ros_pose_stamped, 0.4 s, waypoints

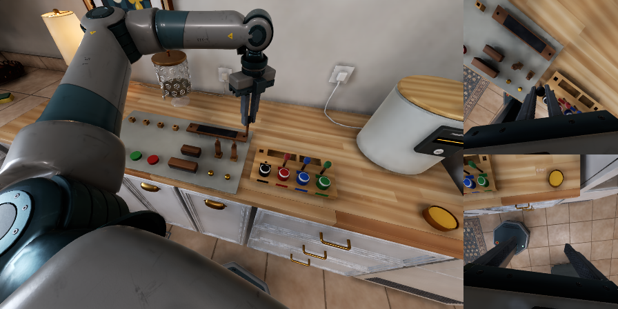R 370 -425 1226, 0 0 -100, 0 -100 0, 128. L 559 223 1129, 0 0 -100, 86 -50 0, 22. Base. Head 30 50. Camera 122 38 1503, 56 32 -77, 50 -87 0
right_pose: {position: {x: 0.3699, y: -0.4253, z: 1.2259}, orientation: {x: -1.000, y: 0.000, z: 0.001, w: 0.000}}
right_gripper: {position: 0.1280}
left_pose: {position: {x: 0.5588, y: 0.2234, z: 1.1289}, orientation: {x: -0.867, y: -0.499, z: 0.000, w: 0.003}}
left_gripper: {position: 0.0221}
base: {forward: 0.0000, left: 0.0000, turn_left: 0.000}
head: {pan: 0.523, tilt: 0.870}

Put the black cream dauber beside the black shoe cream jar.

right_pose: {position: {x: 0.3699, y: -0.4253, z: 1.2261}, orientation: {x: -1.000, y: 0.000, z: 0.001, w: 0.000}}
left_pose: {position: {x: 0.5608, y: 0.1313, z: 1.1191}, orientation: {x: -0.868, y: -0.497, z: 0.000, w: -0.002}}
left_gripper: {position: 0.0000}
base: {forward: 0.0000, left: -0.0004, turn_left: -0.001}
